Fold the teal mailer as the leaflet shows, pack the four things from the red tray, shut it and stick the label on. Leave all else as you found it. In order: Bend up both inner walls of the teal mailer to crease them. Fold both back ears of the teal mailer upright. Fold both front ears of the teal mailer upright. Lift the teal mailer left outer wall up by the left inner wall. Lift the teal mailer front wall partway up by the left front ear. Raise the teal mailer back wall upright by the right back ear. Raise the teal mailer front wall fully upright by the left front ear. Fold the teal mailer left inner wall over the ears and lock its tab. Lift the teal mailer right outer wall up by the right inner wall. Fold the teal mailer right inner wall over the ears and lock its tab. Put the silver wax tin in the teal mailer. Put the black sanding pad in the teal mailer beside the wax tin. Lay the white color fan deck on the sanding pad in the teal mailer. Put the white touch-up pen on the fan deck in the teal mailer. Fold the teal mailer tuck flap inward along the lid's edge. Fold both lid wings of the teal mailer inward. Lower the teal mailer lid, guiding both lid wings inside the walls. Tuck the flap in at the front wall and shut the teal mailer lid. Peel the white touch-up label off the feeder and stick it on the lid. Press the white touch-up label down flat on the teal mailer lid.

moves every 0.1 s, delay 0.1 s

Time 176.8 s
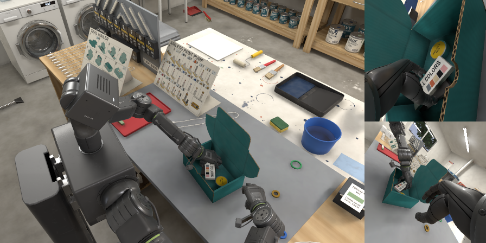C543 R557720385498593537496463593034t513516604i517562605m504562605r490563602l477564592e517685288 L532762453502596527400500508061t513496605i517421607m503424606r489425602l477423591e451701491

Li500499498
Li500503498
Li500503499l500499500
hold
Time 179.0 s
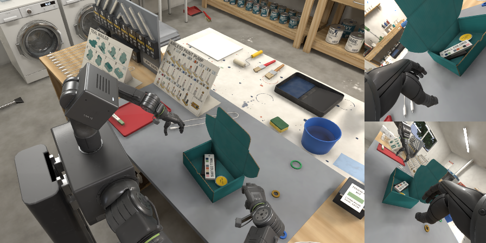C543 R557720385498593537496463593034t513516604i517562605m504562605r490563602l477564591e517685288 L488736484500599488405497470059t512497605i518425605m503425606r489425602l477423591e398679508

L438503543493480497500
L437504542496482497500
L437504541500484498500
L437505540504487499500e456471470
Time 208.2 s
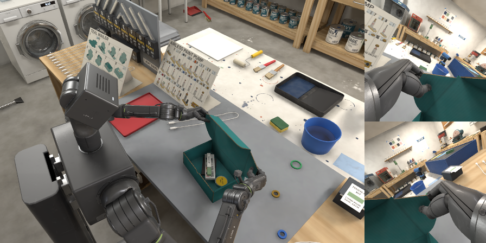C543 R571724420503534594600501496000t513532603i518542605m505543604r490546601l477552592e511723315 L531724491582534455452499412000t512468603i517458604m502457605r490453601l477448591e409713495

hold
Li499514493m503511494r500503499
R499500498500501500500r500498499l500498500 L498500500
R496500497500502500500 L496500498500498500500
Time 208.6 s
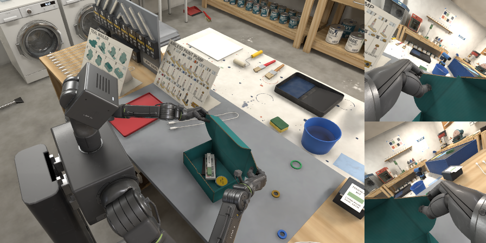C543 R571724420503534594600501496000t513532603i517541605m505543604r490546601l477551592e511723315 L531724491582534455452499412000t512468603i517458604m501457605r489454601l477448592e409713495

R492500495500504500500 L492500496500496500500
R486500494500507500500 L488500490500493500500
R480500494500510500500m499494497l501498499 L485500485500490501500
R474499497500513500500 L484500479500487501500m503512493r501504499l500502500
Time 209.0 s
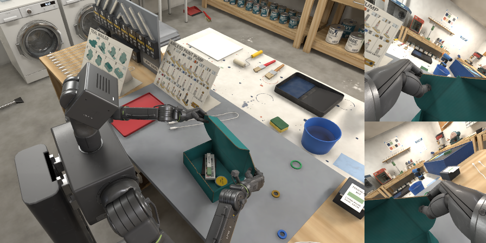C543 R569724419507534594600501492000t513532603i517541605m505543604r490546601l477550592e508725315 L529724489584534459456500410000t512468603i516458604m501457605r489453602l477448592e408715493

R469499502500515500500 L485500474500485500500e499529472
R468499508500516500500 L490500469499484500500
R469499514500516500500t505529484i498480489m500493496e464528539 L495499466499484499500
R472499520500516500500e467524545 L502499466499485500500t504471484i500515492l500502500
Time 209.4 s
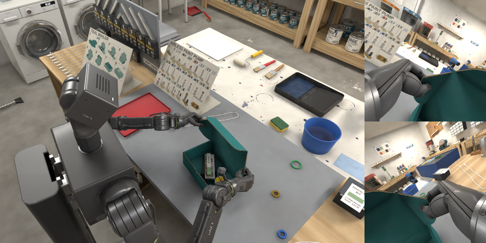C543 R560724419522535591597501476000t513533603i517543606m504543604r490544600l478548591e497734321 L525724482590535473471500404000t513467603i516458604m504458604r490456601l477450592e406724485

R476499524500515500500t503529484i498478489m500495498l500501500 L507499467500485500500m500510494r500501500
R480499527501514500500 L512499469500486500500
R484500529501512500500t503530482i498477488m500492496e484509546 L516499470499488499500t503470483m500511495r500501500l500502500
R488500525e493504532 L515498475499493499500
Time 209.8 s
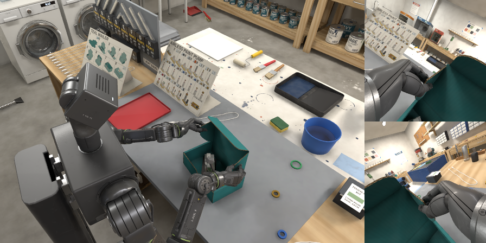C543 R555724424540535584590500457002t515534603i517549607m503548605r490544600l478548591e487741334 L526724475593536491490500400001t516466603i518453606m508452606r490458601l477452592e413733473

R490500520501501501500e501500518
Rt501526485m503484493r500499500 Lt500473484i497523489r500502499l501502500
hold
hold
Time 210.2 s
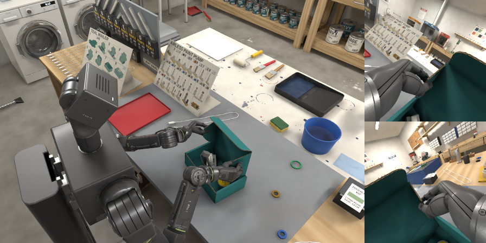C543 R554723427548536580586499449008t517536602i517557608m500555608r490546601l478549591e484742343 L528724472593536499499500400002t518464602i519450606m509449607r490457601l477455592e420737465

hold
hold
R499501500502489501500t500514494i500481496m502490497r500499500 L499500498499510499500t500486494i498512496m496510497r500501500
R503501491502484501500t500499500i500499500m500499500r500501500 L494500506499515499500t501500500i500501500m500501500r500501500
R509501482502481501500i500501500m500501500l500501500 L490500515499519499500t500501500i501499500m501499500r500499500l500499500e468479541
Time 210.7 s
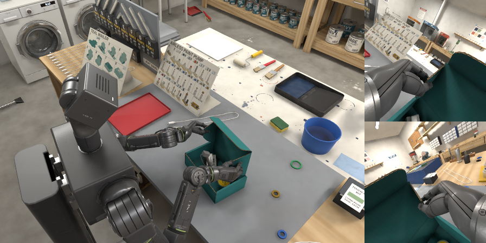C543 R554724427545536582588500452008t517536602i517558608m501555608r490546601l478549591e484742342 L528724473593536497496500400003t517465602i518450606m507449607r489457601l478455592e419737466

R514500477501480500500t500499500i499502500m499502500r500502500l500502500 L488499523499520499500t500501500i501499500m502498500r500498499l500498500
R519500476501482500500t500498500i499502500m500504500r500503500l500503500 L489499528499518499500t500501500i500498500m501497500r500497500l500497500
R520499476501484500500t500497500i499504500m500504500r500503500l500504500 L490499530499516500500t500503500i500497499m501497499r500496500l500496500
R515498474501488500500t498489501i500508498m501506498r500508500l500509501e524475454 L486498527500512500500t498511501i500492499m499493499r500490500l500490500
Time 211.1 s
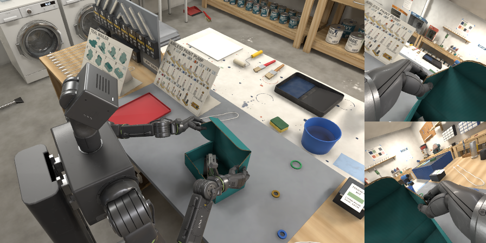C543 R558724421528535590596500470011t517534602i516558608m500558608r490548601l478551591e492738327 L525724479591535478476499403007t518467603i519448606m509447607r489454601l478453592e409730478

R510498471500490500500t497482502i501510497m502508498r500512501l499512501e517475456 L481498523500509500500t496517501i500488499m497492498r500486500l500484500
R506497473497489500500t496482502i501509498m502508498l500511501e520469455 L480497519501511502500t496516502i500488500m497491499r500484501l498483500
R505496476495485500500i501504498m502504499r500511501l500509500 L482496516502515504500t497511501i499492500m497493499l500489500
R506495479493481501500i501500499 L485495516504519506500m497496500r500494500l500494500
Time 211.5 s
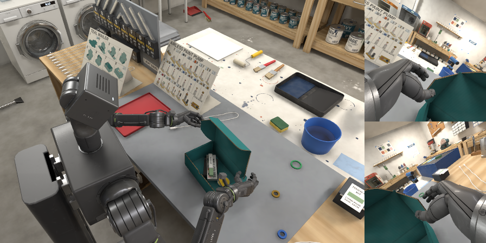C543 R561723412514537592599500485040t514515604i517568606m502566605r490561602l477565592e501727309 L519723487586536464462499407036t514484605i519435605m506436606r489436602l476434592e398717491

R507495481492480501500i500498499 L488495516504521507500t499503500i499499500
R511494485491479501500i500499500 L493494517505521508500
R514493489490480500500 L498493518505520508500
R519493493490480499500 L504493520506519508500
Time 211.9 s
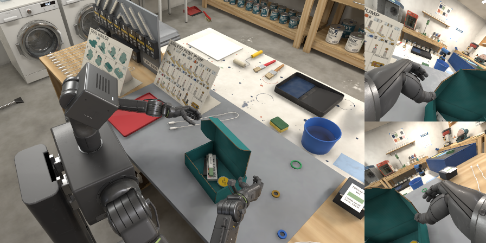C543 R563722407495544590600501505041t513513605i517566605m503566605r490566602l477567592e509714299 L516722490574544449444500417040t513487605i518434605m504435606r489434602l477432592e396703499

R522493497489481498500 L508493521507519508500
R524492501489481498500 L513492521508518508500
R524492506489481497500 L518491519508518508500
R523492513489481497500 L523491513509518508500e538484507
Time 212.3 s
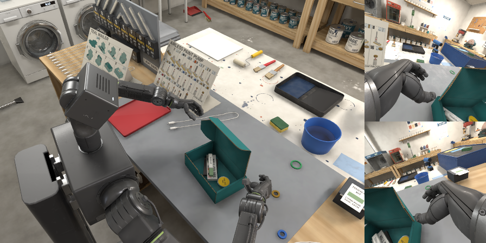C543 R570721407477555581596501526041t513513605i517566605m503566605r490566602l477567592e521697298 L519721497558554439428499431040t513487605i518434605m504435606r489434602l477432592e401686507

R519492518490482496500 L526491506509519507500
R512494515493486497500 L519493501507514505500
R505496509496492498500 L511495499
hold
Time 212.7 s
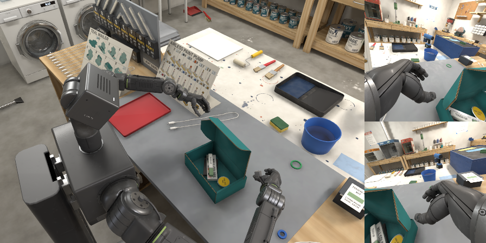C543 R576720411465564569590501544041t513513605i517566605m503566605r490566602l477567592e529693307 L526719499541564435416499445040t513487605i518434605m504435606r489434602l477432592e413683509

R498498500
L498499499
hold
R498499506500498499500 L503500492500501499500
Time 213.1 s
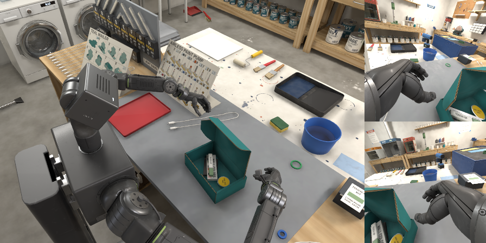C543 R575719411465564568589501545041t513513605i517566605m503566605r490566602l477567592e529693307 L526719499541564435416499446040t513487605i518434605m504435606r489434602l477432592e414683509

R496498517501494499500 L510498478500503499500
R489497525501492499500e508504520 L513497465501503498500
R480498527 L512497459
R474499527500497499500 L510499459
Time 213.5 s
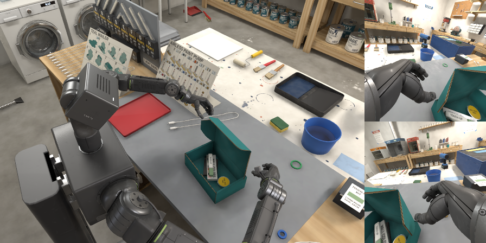C543 R574719417461564567587500550041t513513605i517566605m503566605r490566602l477567592e530694311 L529719493540564435415500448040t513487605i518434605m504435606r489434602l477432592e416683509

R471499527 L510498459
R472500529 L512500460
R474502530501500498500 L514502462501501499500
R476504524502499495500 L510504467503501496500
